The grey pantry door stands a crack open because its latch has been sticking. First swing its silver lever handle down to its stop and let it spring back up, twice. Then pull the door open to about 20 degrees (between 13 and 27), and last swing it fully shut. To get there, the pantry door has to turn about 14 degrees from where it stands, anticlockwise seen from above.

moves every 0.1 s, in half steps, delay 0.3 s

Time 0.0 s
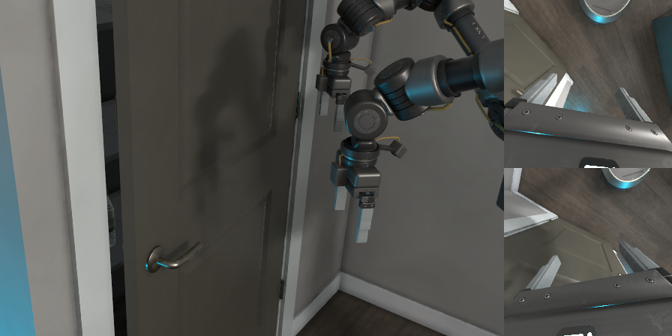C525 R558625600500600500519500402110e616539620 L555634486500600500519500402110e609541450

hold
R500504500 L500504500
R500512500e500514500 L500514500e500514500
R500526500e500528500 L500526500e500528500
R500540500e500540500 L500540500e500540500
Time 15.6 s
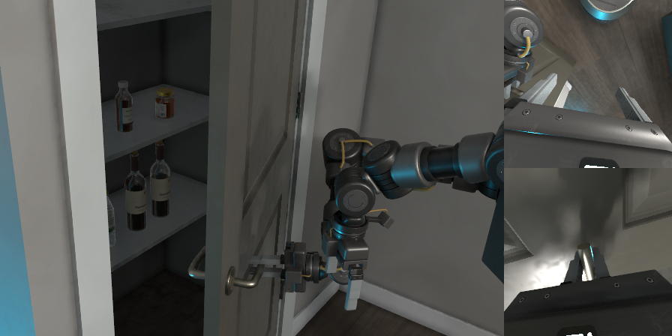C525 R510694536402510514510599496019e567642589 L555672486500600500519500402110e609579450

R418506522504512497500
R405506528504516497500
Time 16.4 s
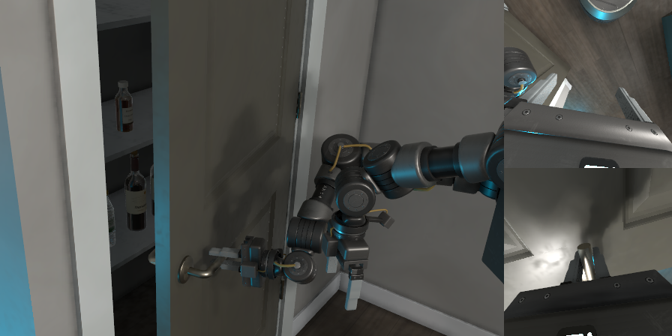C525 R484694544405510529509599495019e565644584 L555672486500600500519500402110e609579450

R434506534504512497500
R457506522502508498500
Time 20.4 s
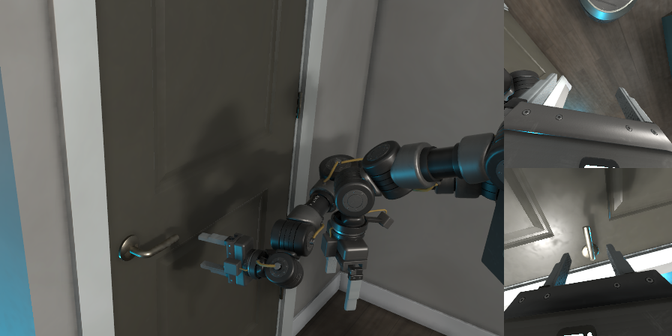C525 R481690545412511547509599494066e565655578 L554672486500600500519500402110e609579450

done
